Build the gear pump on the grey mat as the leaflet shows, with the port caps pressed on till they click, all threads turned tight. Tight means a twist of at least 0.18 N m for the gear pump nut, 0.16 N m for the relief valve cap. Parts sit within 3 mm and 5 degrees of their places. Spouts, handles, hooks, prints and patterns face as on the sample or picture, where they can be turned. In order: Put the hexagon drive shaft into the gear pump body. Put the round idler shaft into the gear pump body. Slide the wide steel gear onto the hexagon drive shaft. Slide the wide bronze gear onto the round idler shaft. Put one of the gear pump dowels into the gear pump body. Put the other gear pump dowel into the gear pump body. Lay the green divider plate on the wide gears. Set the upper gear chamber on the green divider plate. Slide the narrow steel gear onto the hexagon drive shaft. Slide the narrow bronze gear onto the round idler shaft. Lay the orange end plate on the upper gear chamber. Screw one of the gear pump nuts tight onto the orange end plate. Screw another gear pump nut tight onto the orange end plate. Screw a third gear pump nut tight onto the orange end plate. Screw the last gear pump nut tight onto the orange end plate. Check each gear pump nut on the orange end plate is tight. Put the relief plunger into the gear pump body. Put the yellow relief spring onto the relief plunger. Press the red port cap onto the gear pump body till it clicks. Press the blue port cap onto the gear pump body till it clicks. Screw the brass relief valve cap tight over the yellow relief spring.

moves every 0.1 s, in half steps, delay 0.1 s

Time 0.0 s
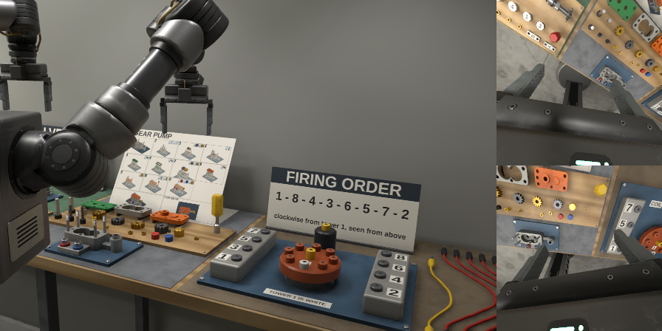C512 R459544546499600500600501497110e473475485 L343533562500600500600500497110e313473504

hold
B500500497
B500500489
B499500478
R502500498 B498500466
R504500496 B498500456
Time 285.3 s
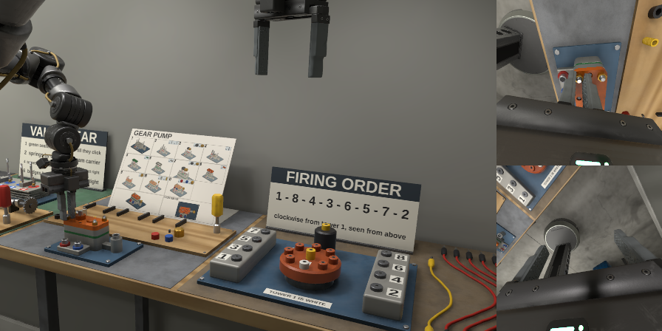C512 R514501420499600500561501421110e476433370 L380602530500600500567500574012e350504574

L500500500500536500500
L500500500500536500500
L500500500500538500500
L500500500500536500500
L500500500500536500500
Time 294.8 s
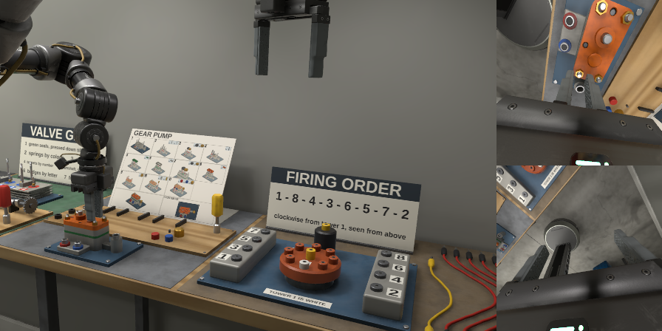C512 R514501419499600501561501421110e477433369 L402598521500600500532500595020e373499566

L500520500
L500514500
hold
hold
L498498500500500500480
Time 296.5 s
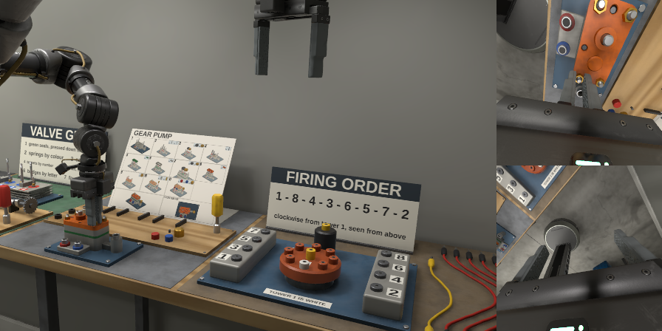C512 R514501419499600501561501421110e477433369 L402602521500600500540500591012e373503566

L500500500500528500500
hold
hold
hold
L500500500500502500510
L500500500500502500504
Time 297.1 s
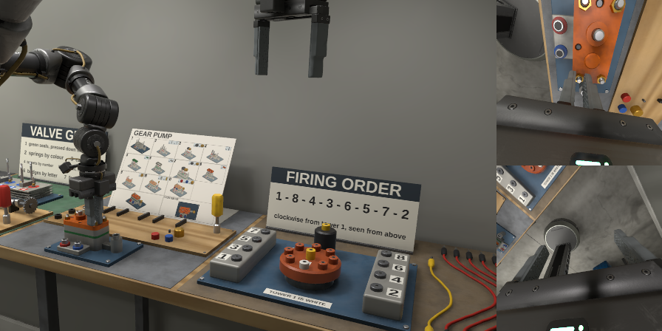C512 R514501419499600501561501421110e477433369 L402602521500600500554500584013e373503566

hold
hold
L498492500
L498478500
L502470504500494500500e498472500
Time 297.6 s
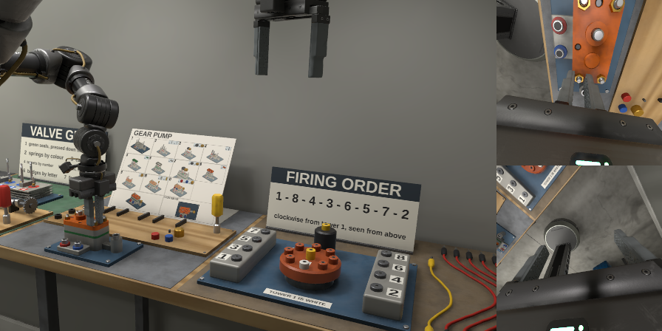C512 R514501420499600501561501421110e477433369 L402601521500600500554500584017e373502566

L505472510500486500500e496472502
L509482519500476500503e492480503
L512488527500466500500
L512496531500462500500
L512500529500462500500
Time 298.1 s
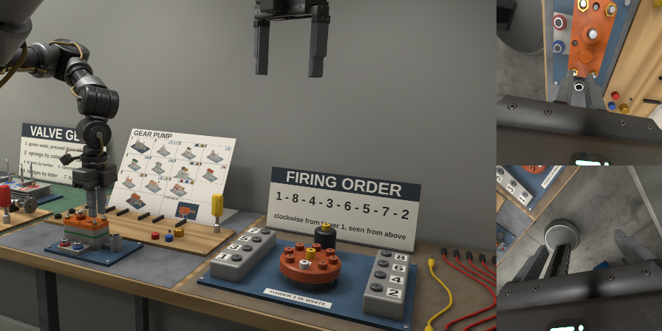C512 R514501419499600501561501421110e477433370 L403596524500600500543500591020e372497567

L510506523500470500500
L507508517500478500500
L503508510500488500500
hold
hold
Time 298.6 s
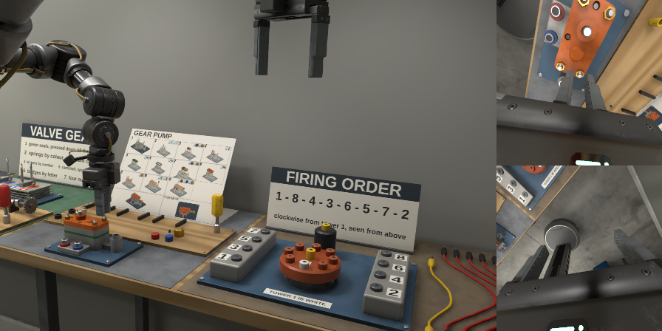C512 R514501420499600501561501421110e477433370 L405597530500600500521500598020e369498568

hold
L500510498500498500500
L500520498
L500524498
L500520500
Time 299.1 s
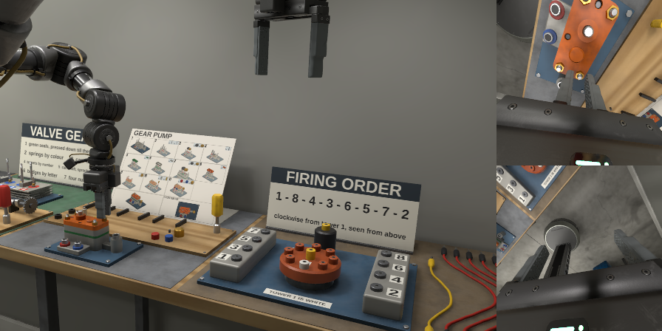C512 R514501419499600501561501421110e477433370 L406600529500600500520500598020e369500568

L498512500
hold
L500500500
L500500500500500500480
hold
hold
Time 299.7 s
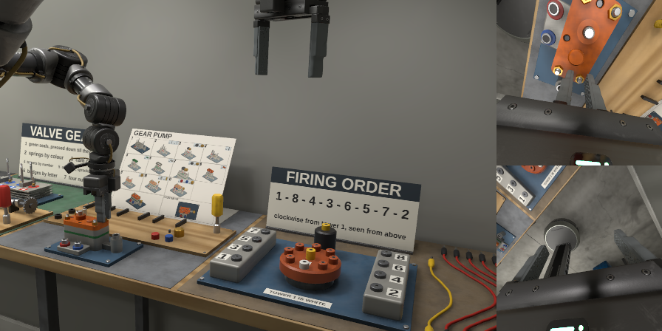C512 R514501419499600501561501421110e477433370 L405602530500600500520500598020e370502568

hold
hold
hold
L500500498500514500500
L500500498500528500500
L500500498500540500500
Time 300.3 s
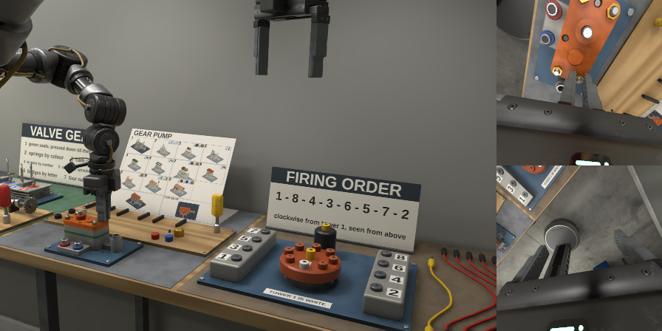C512 R514501420499600500561501421110e477433370 L405602530500600500521500598012e370502568

L500500498500540500500
L500500498500530500500
hold
hold
hold
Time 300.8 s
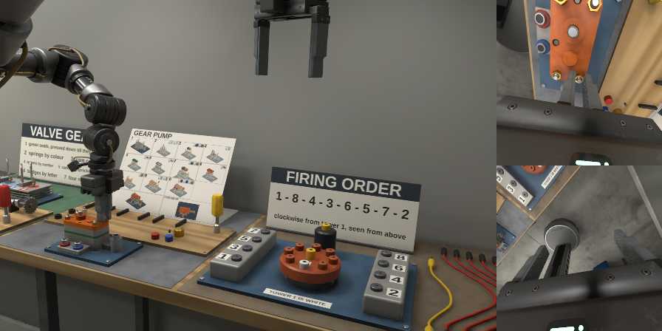C512 R514501420499600500561501421110e477433370 L406602530500600501544500590013e370502568

L498500498500502500510
L500500498500502500504
hold
hold
L498492500
L498482502e498482502
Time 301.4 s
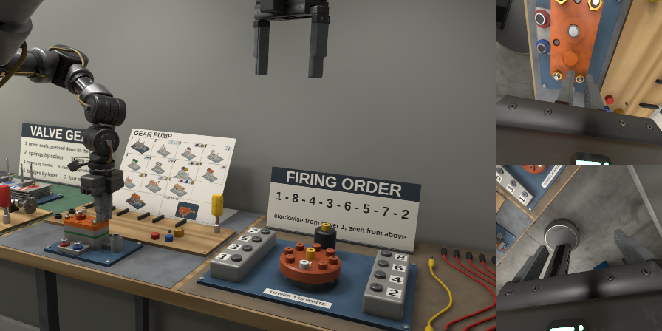C512 R514501419499600501561501421110e477433370 L406602529500600501545500589017e370502567

Re502500498 L496468502500498500500e492470503
L490456501500496500500e488464505
L472456500500492500503e475464510
L450460502500488500500
L426476502500484500500
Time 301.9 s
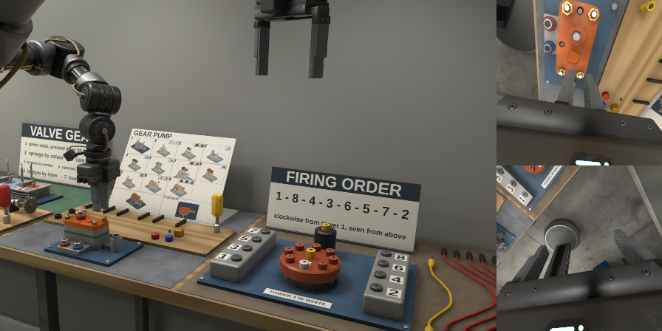C512 R514501419499600501561501421110e477433370 L402594530500600501542499591017e368495568

L409494505500478500500
L409510503500478500500
L419522504500480500500
L444528502500486500500
L468530501
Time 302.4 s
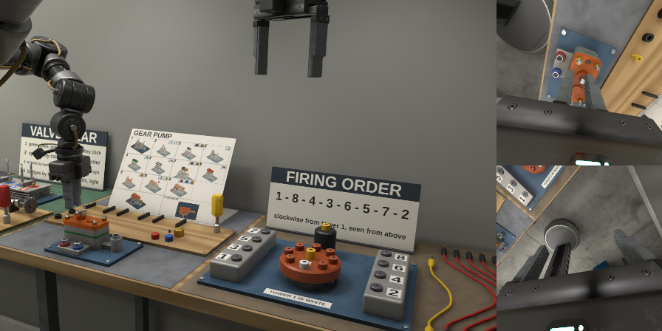C512 R514501420499600501561501421110e477433370 L385593530501600501528499596020e353496573

L486522499
hold
hold
L500500500
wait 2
L500506500500496500500
